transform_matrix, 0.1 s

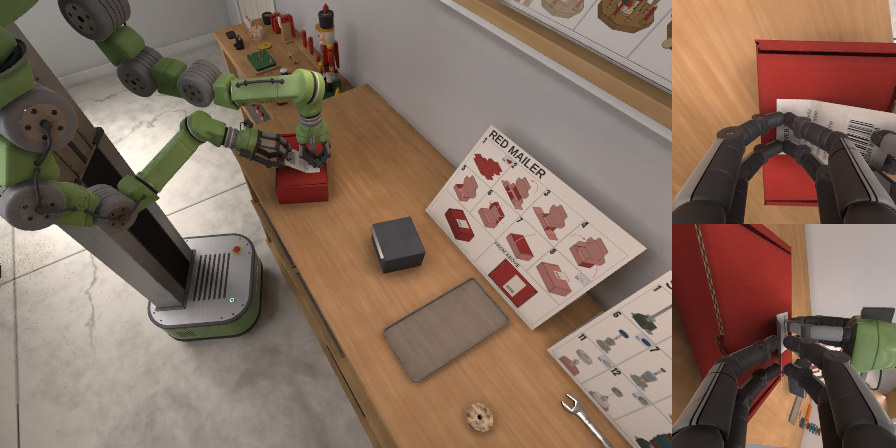R 483 25 119, 88 -3 -47, 47 -2 88, 2, tips 19 -10 148, 18 7 147, -18 7 147, -18 -11 148. L 572 23 89, 1 -1 -100, -100 3 -1, 0, tips 18 5 146, 18 -7 146, -18 -7 145, -18 4 146. Base. Camera 601 -758 870, 1 57 -82, 100 -8 -4
right matrix: 0.033 0.467 0.884 0.483 0.999 -0.015 -0.029 0.025 0.000 0.884 -0.467 0.119; gripper: 0.002; thumb: 0.019 -0.010 0.148; index: 0.018 0.007 0.147; middle: -0.018 0.007 0.147; ring: -0.018 -0.011 0.148
left matrix: -0.030 -0.999 0.013 0.572 -1.000 0.029 -0.007 0.023 0.006 -0.013 -1.000 0.089; gripper: 0.000; thumb: 0.018 0.005 0.146; index: 0.018 -0.007 0.146; middle: -0.018 -0.007 0.145; ring: -0.018 0.004 0.146
base: 0.000 0.000 0.000

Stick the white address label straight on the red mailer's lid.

right matrix: 0.033 0.469 0.883 0.483 0.999 -0.016 -0.029 0.025 0.000 0.883 -0.469 0.120; gripper: 0.005; thumb: 0.019 -0.011 0.147; index: 0.018 0.009 0.147; middle: -0.018 0.009 0.147; ring: -0.018 -0.012 0.147
left matrix: -0.029 -1.000 -0.002 0.569 -1.000 0.029 -0.001 0.024 0.001 0.002 -1.000 0.072; thumb: 0.018 -0.001 0.144; index: 0.018 0.001 0.143; middle: -0.018 0.001 0.142; ring: -0.018 -0.004 0.143
